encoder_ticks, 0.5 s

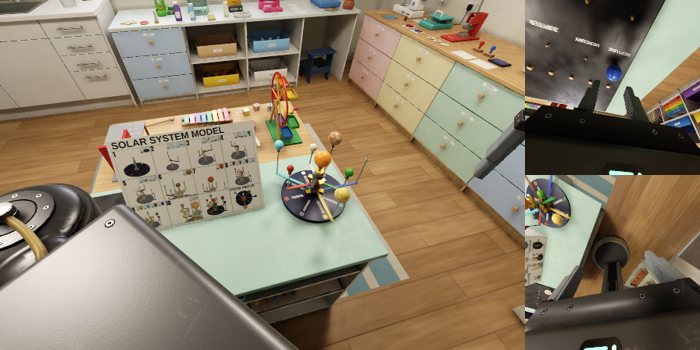R joints 156 10 -133 109 -41 53 -173, 441 -120 471, 0 0 -100, 0 -100 0, 110. L joints 84 145 -135 69 -20 25 84, -208 789 82, 24 32 -92, -80 60 0, 43. Torso joints 748. Base. Head 36 48. Camera 114 47 682, 54 39 -74, 59 -81 0
3821,2156,531,3290,1578,2646,85,110,3005,3692,516,2833,1822,2329,3003,43,748,0,0,2048,2458,2595

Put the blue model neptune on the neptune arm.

3821,2156,531,3290,1578,2646,85,110,3025,3688,502,2820,1823,2324,2996,43,748,0,0,2048,2458,2595
